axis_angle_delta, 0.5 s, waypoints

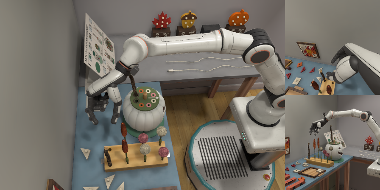R 846 115 322, 1 58 -81, 100 -4 -2, 26, tips 21 33 177, 22 99 178, 9 62 105, -14 57 93, -30 56 85. Base. Camera 763 539 1057, -8 -58 -81, -100 9 3

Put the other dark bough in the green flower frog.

position: 0.4 4.8 -6.8; rotation: -0.31 -0.41 0.86 3.8; gripper: 2.6; thumb: 0.0 0.0 0.0; index: 0.0 0.0 0.0; middle: 0.0 0.0 0.0; ring: 0.0 0.0 0.0; little: 0.0 0.0 0.0
